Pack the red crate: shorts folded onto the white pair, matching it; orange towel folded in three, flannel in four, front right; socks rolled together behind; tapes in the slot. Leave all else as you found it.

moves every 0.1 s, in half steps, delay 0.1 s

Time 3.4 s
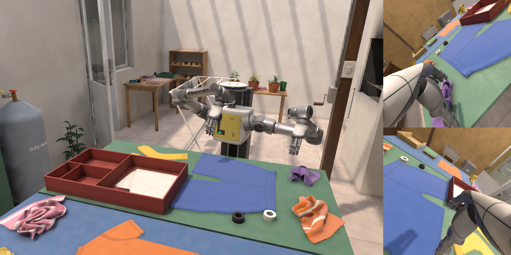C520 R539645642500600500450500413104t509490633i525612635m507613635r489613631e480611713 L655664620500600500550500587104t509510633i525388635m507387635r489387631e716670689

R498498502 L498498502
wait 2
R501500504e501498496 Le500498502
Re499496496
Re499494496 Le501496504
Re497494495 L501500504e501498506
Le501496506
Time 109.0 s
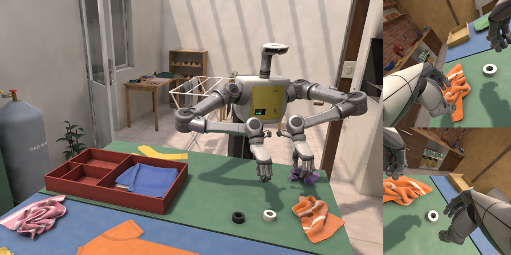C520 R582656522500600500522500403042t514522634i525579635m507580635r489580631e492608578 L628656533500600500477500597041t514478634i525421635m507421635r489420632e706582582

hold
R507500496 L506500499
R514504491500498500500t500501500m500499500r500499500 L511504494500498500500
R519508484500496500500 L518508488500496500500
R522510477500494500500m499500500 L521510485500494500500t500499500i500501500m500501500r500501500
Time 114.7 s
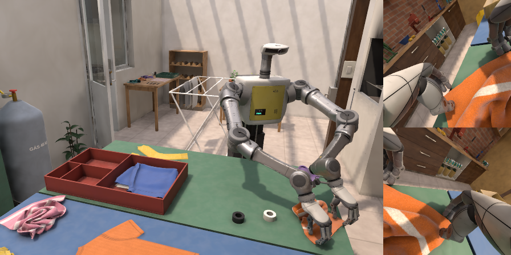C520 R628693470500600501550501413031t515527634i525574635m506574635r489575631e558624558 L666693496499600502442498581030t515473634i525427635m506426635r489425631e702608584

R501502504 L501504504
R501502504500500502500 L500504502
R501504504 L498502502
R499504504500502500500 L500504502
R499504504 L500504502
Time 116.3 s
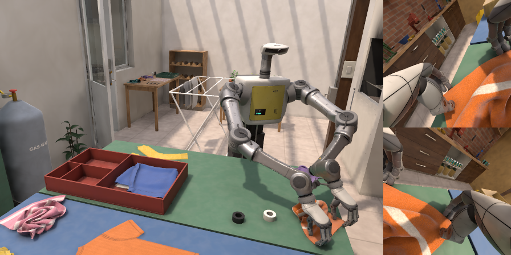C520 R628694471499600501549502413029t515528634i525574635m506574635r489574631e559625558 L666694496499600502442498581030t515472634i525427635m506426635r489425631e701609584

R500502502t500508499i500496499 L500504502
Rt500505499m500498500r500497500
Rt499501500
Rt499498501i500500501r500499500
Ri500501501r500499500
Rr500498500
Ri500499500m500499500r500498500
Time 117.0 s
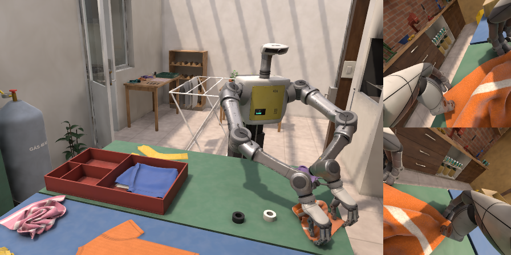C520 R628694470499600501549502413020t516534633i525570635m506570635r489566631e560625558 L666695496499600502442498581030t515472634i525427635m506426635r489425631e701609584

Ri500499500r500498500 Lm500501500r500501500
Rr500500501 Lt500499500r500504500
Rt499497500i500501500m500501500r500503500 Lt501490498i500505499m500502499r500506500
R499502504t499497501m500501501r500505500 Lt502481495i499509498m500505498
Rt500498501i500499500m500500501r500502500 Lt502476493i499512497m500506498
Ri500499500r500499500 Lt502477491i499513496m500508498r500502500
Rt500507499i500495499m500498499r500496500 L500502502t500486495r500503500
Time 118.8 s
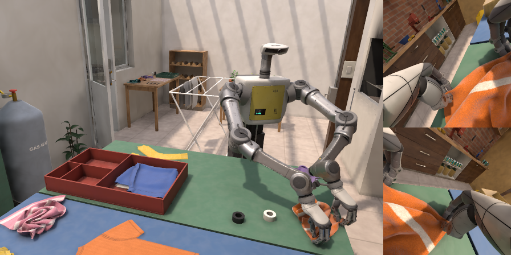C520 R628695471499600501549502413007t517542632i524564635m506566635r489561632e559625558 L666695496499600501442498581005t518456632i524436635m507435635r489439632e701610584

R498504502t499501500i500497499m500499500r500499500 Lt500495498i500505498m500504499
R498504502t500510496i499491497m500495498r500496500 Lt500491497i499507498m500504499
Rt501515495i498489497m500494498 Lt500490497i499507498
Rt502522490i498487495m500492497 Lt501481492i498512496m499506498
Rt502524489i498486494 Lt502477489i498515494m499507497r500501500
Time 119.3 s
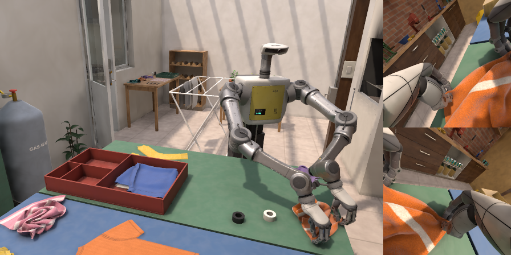C520 R628695470499600501549502413002t518544632i524561634m507563634r489560632e560625558 L665695496499600501442498581000t518454631i524438634m506438634r489440631e701610584

Rt503526488i498485494m499492497 Lt502477489i498516494m500508497
R501500504t503526488r500499500 Lt502476489m500507497r500501500
Rt503526487i498484493 Lt502476488i498517493m500507497r500501500
Rt503526487i498483493m500491496r500498500 Lt502475488m499508497r500502500
Rt503526487 Lt502475488
Rt503526487 Lt502475488
Rt503527487i496483493 Lt502475488i497518493m500508496
R498498502500498500500t503527487 L500500502t502475488r500501500
R498492502t503527487 L501494504500500498500t502475488
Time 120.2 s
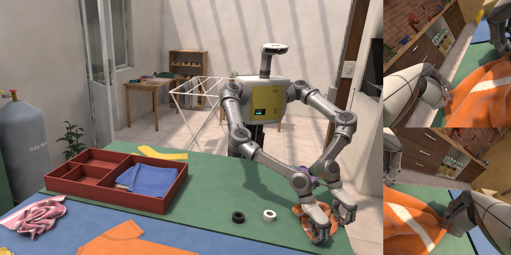C520 R628695471499600501549502413001t518545632i525561635m506562635r489558632e559625558 L666695496499600501442498581000t518454632i525438635m506439634r489442631e701609584

R499482504500496500500t503527487i498482492r500499500 L501484504t503474487m500509496
R499470506498492498500t503527487i498481492m499491496 L499472504498502498500t503474487r500501500
R498460509498490498500t503527487 L497460507t503474487i496518492
R496454509500492498500t503527487 L496454509t503474487
R496450509500494498500t503527487m500490496 L496450509500502500500t503474487i496519492
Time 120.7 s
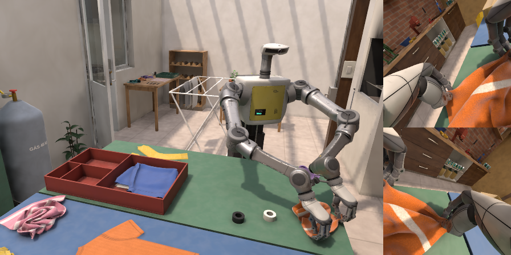C520 R627688471500600500554500416000t518546632i526561635m506562635r489557632e554622557 L665689497500600500443500582000t518453632i525438635m506439635r489444632e704605584

R493448508t503527487 L495448507500504500500t503474487e510466498
R494450509t503527486r500499500 L498450509t503474487e507466496
R494450511t503527486 L496450511t503474487m500510496e505470497
R495448515t503527486i495481492 L497450513t503474487e508472500
R495448515t503527486 L495448513500502500500t503474487r500501500
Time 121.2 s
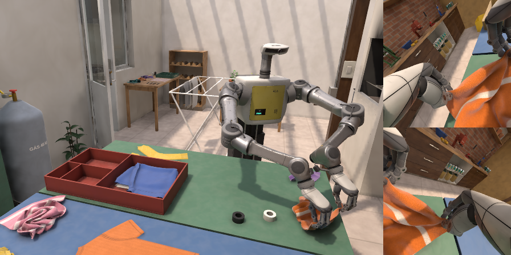C520 R626675473500600500556500417000t518546632i526561635m506562635r489556632e546616555 L664676499500600500444500583000t518453632i524438635m507440635r489444632e708596584

R493450516500502500500t503527487 L495450515t503473487
R494450518t503527487 L495450515t503473487
R492450518t503527487 L495450515t503473487i497520492
R494450518t503527486i498480491e487472495 L496450517502502500500t503473486m499510495
R493450516502502500500t503527486m500490496 L494450518t503473486r500501500
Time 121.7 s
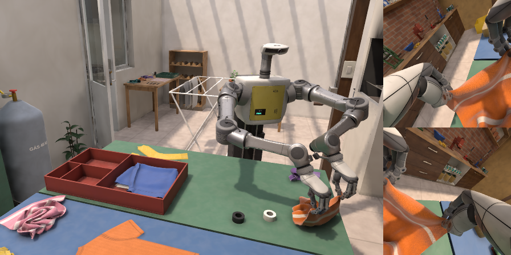C520 R624662477500600499555499416000t518546633i524562636m506561635r489556632e540610555 L663662502500600499445501583000t518453633i525438636m507440635r489445631e712588585

R494450518t503527486 L493452516t503473486i497521491m499511495e502466500
R492450518500502502500t503527487 L495452515500502500500t503473486
R492450518500502502500t503527487i495480492r500499500 L495450515t503472486
R492450518t503528486 L497450515t503472486
R494450520500502500500t503528486 L497450515500502500500t503472486
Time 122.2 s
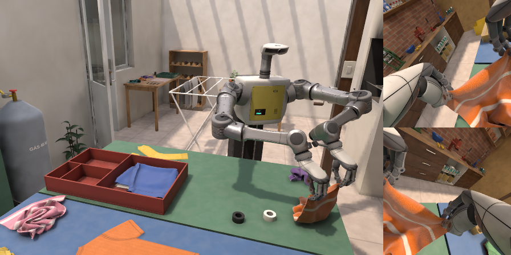C520 R622649481500600500553500415000t518546633i526561636m507561635r489555632e535604554 L661649506500600499446501584000t518453633i526439636m506440635r489446631e714579586

R492450518500504500500t503529486i496480491m499490495 L495452515t503472486
R492452518t503529486 L495452515502504500500t503472486
R492452520502502500500t503529485r500499500 L495452515t503472486e501470504
R492450520502504500500t503529485 L495452515500504500500t503472486e501470504
R494450520500504500500t503529485 L495450515500504500500t503472486e503474505
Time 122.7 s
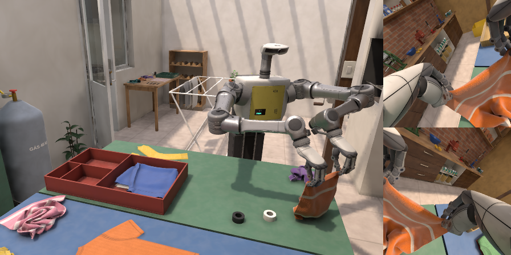C520 R620636485501600500551500414000t518546633i526561636m506561635r489554632e531598554 L660637509501600500449501586000t518453633i526439636m506440636r489446631e716571588

R492452520500504502500t503529485 L495452515500504500500t503472486e501472506
R492452520500504502500t503529485 L495452515500504500500t503472486e501474506
R492452520500504500500t503529485 L497452515502504500500t503472486
R492452520500506500500t503529485 L497450515502504500500t503472486
R492452520t503529485 L495452513500506500500t503472486
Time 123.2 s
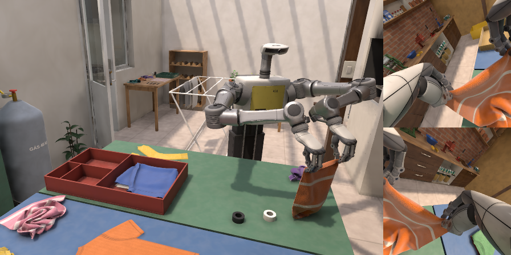C520 R617624490500600500547500412000t518546633i526561636m506561635r489554632e528592555 L659624513501600500452500588000t518453633i526439636m506440636r489446631e718564591

R492450520502504500500t503529485e498468498 L495452513500506500500t503472486
R492450520502506500500t503529485 L497452513500504500500t503472485
R494450520500506500500t503529485 L496450511500506500500t503472485r500501500
R494452520500506502500t503529485 L496450509500506500500t503472485
R492450518500506502500t503529485 L498452509502506500500t503472486e497474507
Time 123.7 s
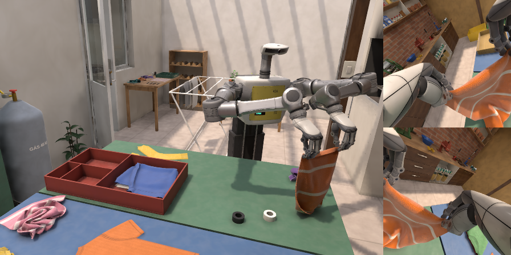C520 R615611495501600500543500410000t518546633i526561636m506561635r489554632e526584555 L657611515501600499457501590000t518453633i526439636m506440636r489446632e719557593

R492450518500506500500t503529485 L498452509502506500500t503472486e495472507
R494450518500506500500t503529485i495479491 L498450509500506500500t503472486
R494450520500506500500t503529485 L496450509500506500500t503472485
R494450520500506500500t503529485 L497450507500506500500t503472485
R494450518500506502500t503528485 L497452507500506500500t503472485
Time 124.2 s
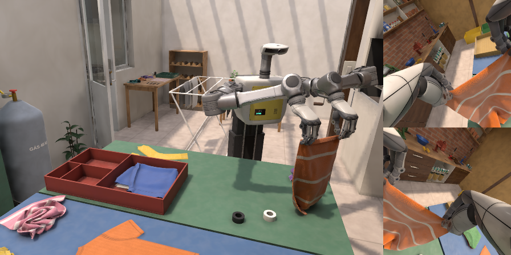C520 R613598499501600500538500407000t518546633i518563636m505558634r489554632e525577556 L656599517501600500462500593000t518453633i526439636m506440636r489447631e718550595

R493450516500508502500t503529485 L497450507500508500500t503472485
R493450516500508500500t503529485 L499450506500508500500t503472485
R494450518500508500500t503528485 L499450506500508500500t503472485
R494450518500508500500t503528485 L497450507500508500500t503472486e495478507
R496452517500508502500t503529485 L497452507500508500500t503472486e495480507
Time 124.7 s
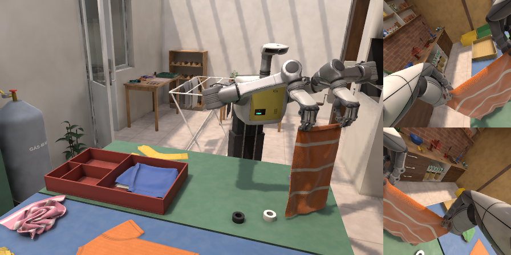C520 R612585503501600500531500405000t518546633i518562636m505558634r489554632e526570556 L655586518501600500469500595000t518453633i526439636m506440636r489447631e718544598

R495456515500506502500t503529485 L499458504500506500500t503472485e495484505
R496466511500506500500t503529485 L501466504500506500500t503472485
R498474509500504500500t503529485 L500474502t503472485
R497482507t503529485 L498482502498502500500t503472485
R499490504500502500500t503529485 L499490504t503472485
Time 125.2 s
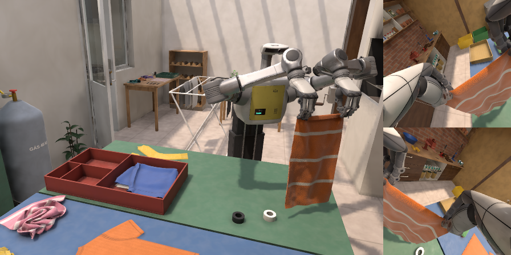C520 R610576506500600500526500403000t518546633i518562636m505559634r489554632e527565557 L655577518501600500473500596000t518453633i526439636m506440636r489447631e717541599

Rt503529485 Lt503472485
Rt503529485 Lt503472485
Rt503529485 Lt503472485
Rt503529485 Lt503472485
Rt503529485 Lt503472485
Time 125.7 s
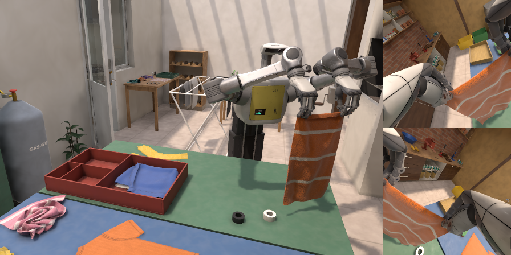C520 R610576506500600500525500403000t518546633i518562636m505559634r489554632e527564557 L655576518501600500474501597000t518453633i526439636m506440636r489447631e717540599

Rt503529485 Lt503472485
Rt503529485 Lt503472485
Rt503529485 Lt503472485
Rt503529485 Lt503472485
Rt503529485 Lt503472485
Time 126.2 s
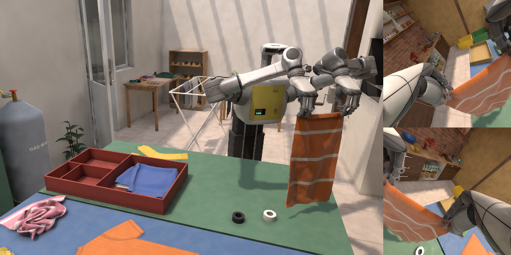C520 R610576506500600500525500403000t518546633i518562636m505559634r489554632e527564557 L655576518501600500474501597000t518453633i526439636m506440636r489447631e717541599

Rt503529485 Lt503472485
Rt503529485 Lt503472485
Rt503529485 Lt503472485
Rt503529485 Lt503472485
Rt503529485 Lt503472485
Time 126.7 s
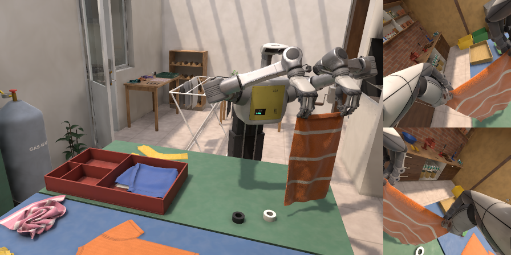C520 R610576506500600500525500403000t518546633i518562636m505559634r489554632e527564557 L655576518501600500474501597000t518453633i526439636m506440636r489447631e717541599

Rt503529485 Lt503472485
Rt503529485 Lt503472485
Rt503529485 Lt503472485
Rt503529485 Lt503472485
Rt503529485 Lt503472485
